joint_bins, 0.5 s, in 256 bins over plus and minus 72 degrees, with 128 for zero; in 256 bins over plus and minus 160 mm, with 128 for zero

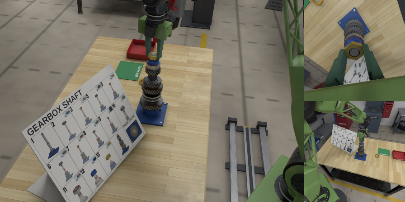R joints -5 15 110 0 55 -94, 679 52 1145, 0 0 -100, -99 -15 0, 35. Torso joints 576. Base. Camera -21 924 1772, 50 -63 -60, -76 -65 4

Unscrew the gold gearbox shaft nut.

128 128 128 128 128 51 63 128 128 128 128
